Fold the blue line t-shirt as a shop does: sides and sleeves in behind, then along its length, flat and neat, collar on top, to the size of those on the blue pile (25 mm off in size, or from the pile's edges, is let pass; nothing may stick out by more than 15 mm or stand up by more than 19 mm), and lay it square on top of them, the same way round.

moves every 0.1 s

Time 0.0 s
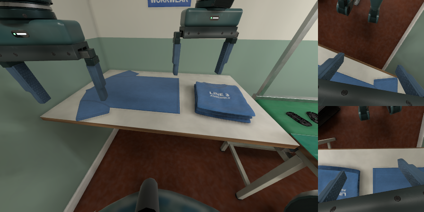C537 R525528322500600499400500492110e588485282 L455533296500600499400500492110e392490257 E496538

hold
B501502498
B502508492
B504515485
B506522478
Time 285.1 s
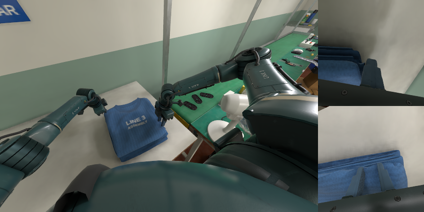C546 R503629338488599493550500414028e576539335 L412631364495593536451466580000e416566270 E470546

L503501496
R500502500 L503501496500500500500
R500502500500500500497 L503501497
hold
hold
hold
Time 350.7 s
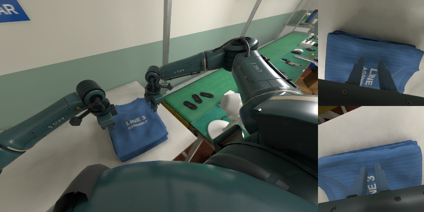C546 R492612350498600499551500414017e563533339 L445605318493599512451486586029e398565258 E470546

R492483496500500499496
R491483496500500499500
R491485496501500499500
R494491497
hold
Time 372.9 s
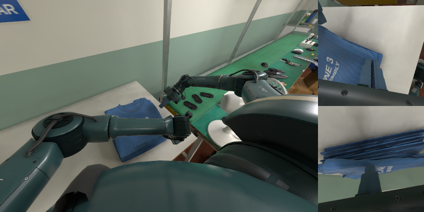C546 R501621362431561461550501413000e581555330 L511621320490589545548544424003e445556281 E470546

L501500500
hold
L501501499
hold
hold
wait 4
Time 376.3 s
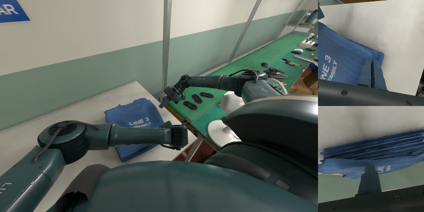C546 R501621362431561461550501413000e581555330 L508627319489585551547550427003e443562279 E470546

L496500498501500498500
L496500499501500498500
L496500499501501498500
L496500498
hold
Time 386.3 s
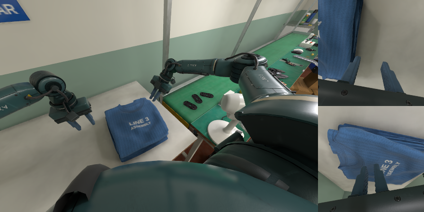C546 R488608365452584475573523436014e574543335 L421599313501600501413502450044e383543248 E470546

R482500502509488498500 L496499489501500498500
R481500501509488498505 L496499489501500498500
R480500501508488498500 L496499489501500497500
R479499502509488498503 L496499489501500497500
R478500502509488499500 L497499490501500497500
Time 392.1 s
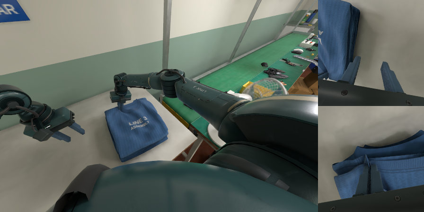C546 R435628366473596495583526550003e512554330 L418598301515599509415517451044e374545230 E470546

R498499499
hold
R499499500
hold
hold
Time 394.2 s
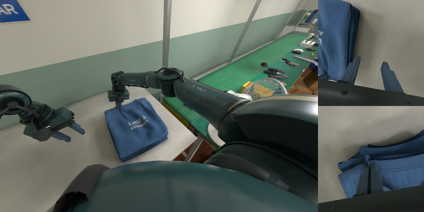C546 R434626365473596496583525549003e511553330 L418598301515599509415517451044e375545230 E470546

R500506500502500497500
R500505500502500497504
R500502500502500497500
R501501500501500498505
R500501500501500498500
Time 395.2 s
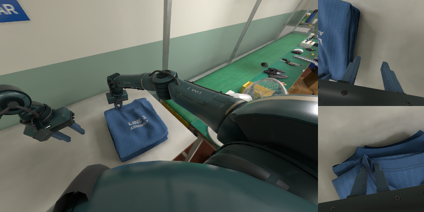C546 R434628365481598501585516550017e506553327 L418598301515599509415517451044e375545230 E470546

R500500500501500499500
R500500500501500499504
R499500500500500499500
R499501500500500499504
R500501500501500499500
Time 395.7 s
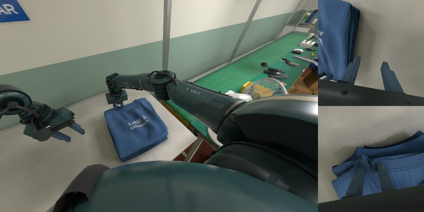C546 R434628365483599502585513550029e504553326 L418598301515599509415517451044e375545230 E470546

R500500500501500498504
R500500500
R500501500501500499504
R501501500501501499500
R500500501501501499504
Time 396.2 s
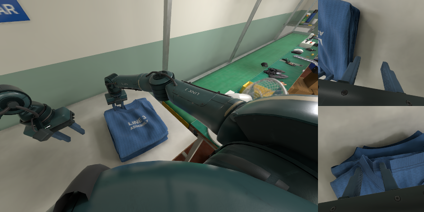C546 R434628365486599504586510550037e503553325 L418598301515599509415517451044e375545230 E470546

R500500500500500499500
R500500500500500499500
hold
hold
R500496500
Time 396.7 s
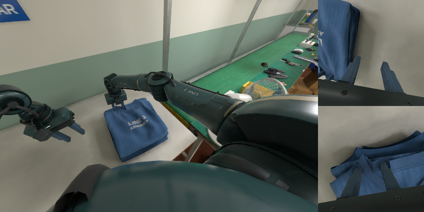C546 R434628365487599504586509550040e502553325 L418598301515599509415517451044e375545230 E470546

R500490500
R500487500
R500487501500500500496
R502487501500500499500
R504486501500500498494
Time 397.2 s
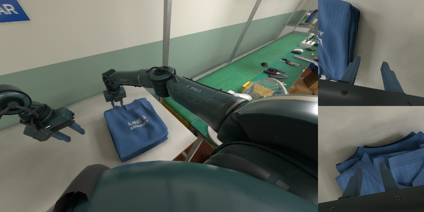C546 R434623366487599504586509550036e504549327 L418598301515599509415517451044e375545230 E470546

R508485503501500497500
R512486505501500497496
R516486506500500497500
R519485507500500498497
R522484508500500498500
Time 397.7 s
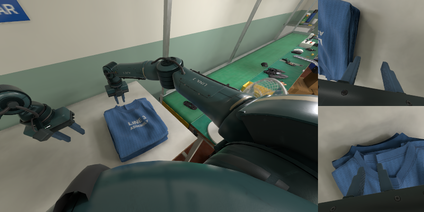C546 R441614368492600505586504550026e511544331 L418598301515599509415517451044e375545230 E470546

R524485509500500497496
R526484510500500497500
R527485510500500498500
R517490507500500499500
R506497502
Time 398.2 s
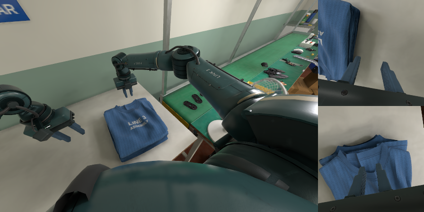C546 R453606373496600506587500550022e521538336 L418598301515599509415517451044e374545230 E470546

hold
hold
R505500503500500500497 L502502518501500501493
R510501505500500501494e509496503 L503503537502500502487e505501515
R512502507 L504505544503500503500e515503533
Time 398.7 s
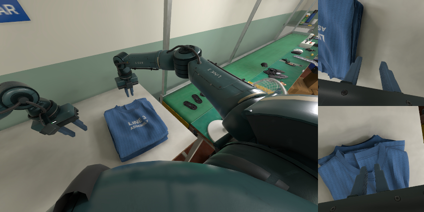C546 R455607374496600506587501550016e524538337 L418599308514598511414517451034e377546236 E470546

R511502506500500502497 L504506541503499504491
R510503505 L504506539503499504500
R510503505500500502497 L503506537503500503494
R510504505 L503508535503500503500
R509504505500500501500 L503509533504499503494
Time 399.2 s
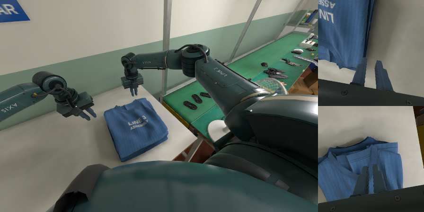C546 R461608377493600506586503550010e530538339 L420602329507599516414514452019e386547252 E470546

R508505504500500501500 L503510531504499504500
R508505504500500502497 L503510529503500504495
R508506504 L504510526503500503500
R507506504500500501495 L504511524504499503495
R506506503500500502500 L504512522504499504500
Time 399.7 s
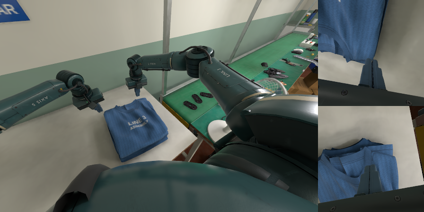C546 R465611379490599506586505550000e534539339 L422607344501598522413512452000e396549262 E470546

R506507503 L504512521503500503500
R506509503 L505513519502500502500
R505511503 L505515517
R505513503 L505517516
R505515503 L506518514
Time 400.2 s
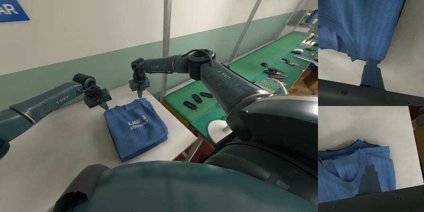C546 R468616381489599506586507550000e536542340 L424615354498597524413510452000e406552269 E470546

R503515503 L505517511
R502513501 L502515507
R501511500 L501513503
R500510500 L500511501
R500509500 L500509501
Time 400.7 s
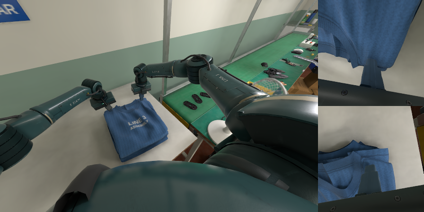C546 R469623382489599506586507550000e536546339 L426622358498597524413510452000e412556272 E470546

R500509500 L500509501
R500508500 L500508500
R500507500 L499507500
R500506500 L499506500
R500506500 L500505500
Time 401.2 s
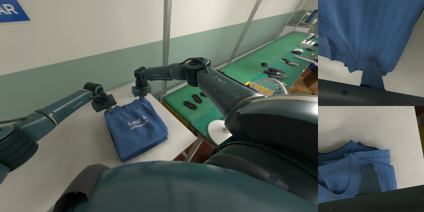C546 R469627382489599506586507550000e535548339 L425627358498597525413510452000e414558272 E470546

hold
hold
hold
R500501501
R500502501 L500502500
hold
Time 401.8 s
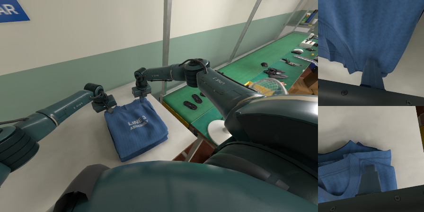C546 R469628382489599506586507550000e534549339 L425628358498597525413510452000e414558272 E470546

L500502501
R500501501
R500501502
R500502503 L499502501
R501502503 L499502502
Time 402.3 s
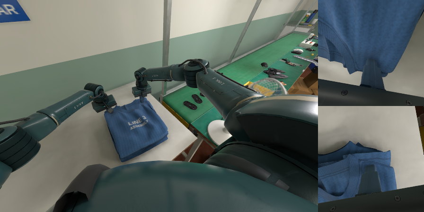C546 R469628382489599506586507550000e534549339 L425628359498597525413510452000e415559273 E470546

R501501503 L499502502
R501501505 L499502502
R501501505 L498502503
R501501505 L498502503
R501502505 L498502503
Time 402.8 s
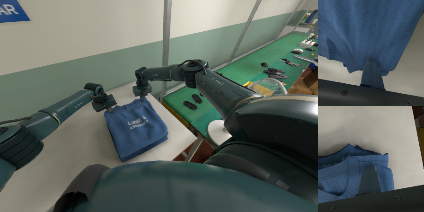C546 R470628384489599506586507550000e533549339 L424628359498597525413510452000e416558273 E470546

R501502506 L498502503
hold
hold
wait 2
R500501502 L498502502
R500501503
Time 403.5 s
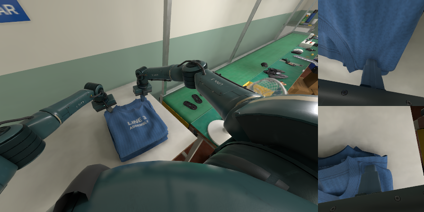C546 R470628386489599506586507550000e532550339 L424628360498597525413510452000e417558274 E470546

R500502504 L498502502
R500502503 L498502502
R500502503 L498502502
R500502503 L498502502
R500502503 L498502502
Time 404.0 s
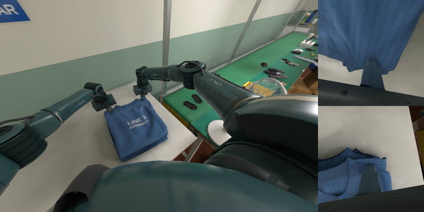C546 R470628387489599506586507550000e531550338 L424628361498597525413510452000e418558274 E470546

R500502503 L498502502
R500502503 L498503502
R499502504 L498503502
R499502504
L498503502
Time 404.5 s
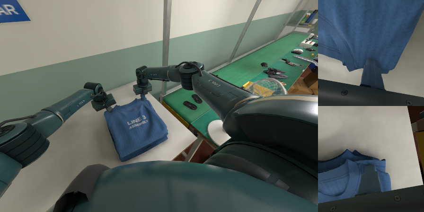C546 R470628388489599506586507550000e529551338 L423628361498597525413510452000e419558275 E470546

R500502502
hold
hold
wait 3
R499502502
R499502503 L498503502
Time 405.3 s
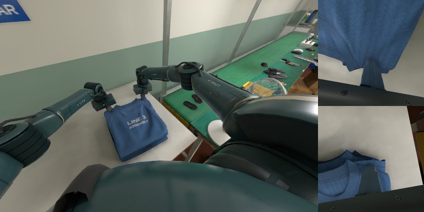C546 R470628389489599506586507550000e529551338 L423628361498597525413510452000e419558275 E470546

R499502503
R499502503 L498503502
R498502503 L498503502500500500500
hold
R498503502 L498503502
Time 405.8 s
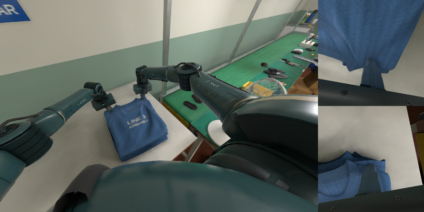C546 R470628390489599506586507550000e528552337 L423628362498597525413510452000e421558276 E470546

R498503503
R498502503
R498502503 L499503502
hold
hold
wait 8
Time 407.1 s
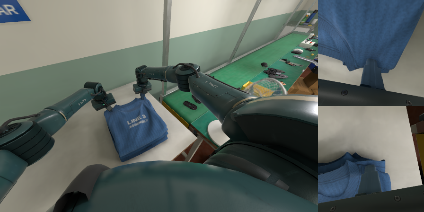C546 R469628390489599506586507550000e526552337 L422628362498597525413510452000e422558276 E470546

hold
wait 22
R499500501 L499501501
R499498501 L499499501
R499496500 L499497500
R499494500 L499495500
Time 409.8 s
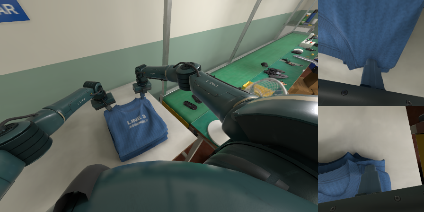C546 R469627390489599506586507550000e527551337 L422627362498597525413510452000e421558275 E470546

R500493499 L500494500
R500492499499500500500 L501493499
R501491499 L501492499
R500491498500501500510 L500491499500499500510
R501490497499506500506 L501490498499493498506
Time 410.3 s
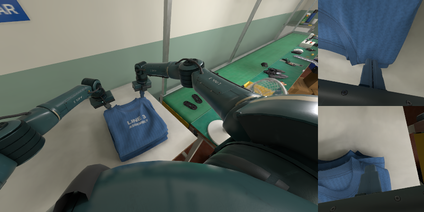C546 R469623389489599505587507549003e529548338 L423623362497597524414510450005e418556275 E470546

R501488496498512500508 L502489496498488497507
R501486495498516500500 L502487495498485497500
R501485493498516500507 L503485494498485497504
R501485491498516500500 L504485493499485497500
R502486491497516500503 L505486493499484497504
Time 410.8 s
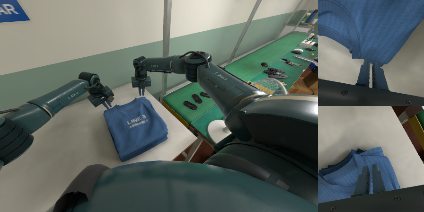C546 R470615386491599505597508521011e533543339 L424615358497598521432513428011e414552274 E470546

R502488490497516499500e506487501 L504487492498484497500
R502490491498516499500 L505489492498485496500
R502492491498517500500 L504491492498484497500
R503494491498518500505 L504493493498482498504
R503494491498518500500 L505493493498482498500
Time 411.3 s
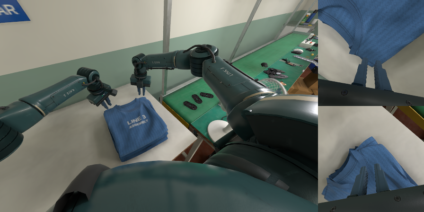C546 R471611381493600503599508489016e537538340 L427610354496599517458514410015e411550273 E470546

R503494491498517499500 L504494492498482498503
R502495490498517499500 L504494492499482498500
R503496490498518499504 L504494491498482498500
R504496491498518500500 L504494491498482497500
R503495490498518500503 L504495491498482497504
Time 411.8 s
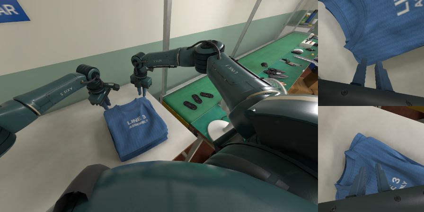C546 R473608376494600502590506457023e540535340 L429607350496599512491512401022e409549272 E470546

R503496489498518500500 L504496491498482498500
R503497489498518499500 L504496491498482498503
R504497490498518499500 L505496491499482498500
R503497489498517500504 L505496490499482498500
R504497488498517500500 L505497490498482498500
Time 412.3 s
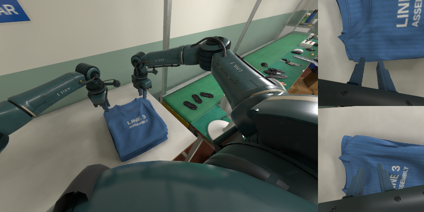C546 R475606370496600500571503430027e544533340 L432605345496600508525509404025e407548270 E470546

R504498488497518500503 L505498490498482498504
R504499489497518499500 L505499490498482498500
R504500489498517499500 L505500491498484498500
R503500493499510500500e504493499 L503500494499490499500
Re500496500
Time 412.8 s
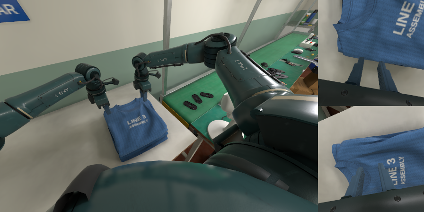C546 R477605365496600498550501414030e547530340 L434604340497600505550506413029e405548269 E470546

R499499500500500500500
R500500500
hold
R502500498 L502500498
R507500489 L507500489e494506495
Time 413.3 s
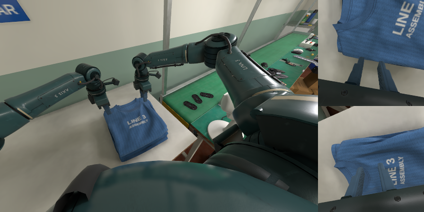C546 R477606364496600498551500414030e547530340 L434604339497600505550506413029e405549269 E470546

R514500480 L513500479
R519500475 L516500473
R519500474 L517499473
R519500474 L517500474
R519500474 L516500474
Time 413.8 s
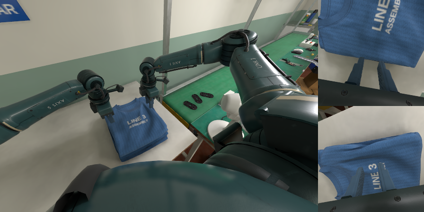C546 R487605351496600499551501414030e559528339 L443604326497600505549506413029e399551264 E470546

R519500474 L517501473
R517500477 L516500475
R510500485 L510500485
L503500495
hold
